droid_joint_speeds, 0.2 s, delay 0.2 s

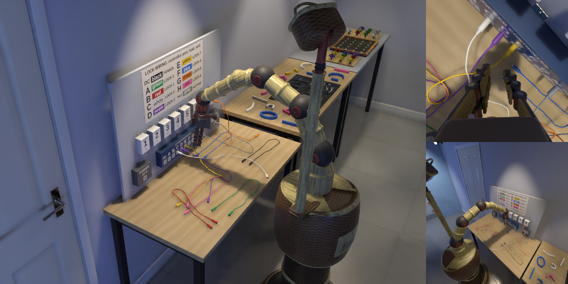R joints -9 31 26 71 4 44 -54, 743 132 152, 13 7 -99, 87 -49 8, 25. Torso joints 239. Base. Camera -832 1452 1453, 62 -57 -54, -67 -74 1

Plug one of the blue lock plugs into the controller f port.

[0.22, 0.19, -0.07, -0.25, 0.20, 0.15, -1.57, 0.81, 0.000, 0.000, 0.000, 0.00]
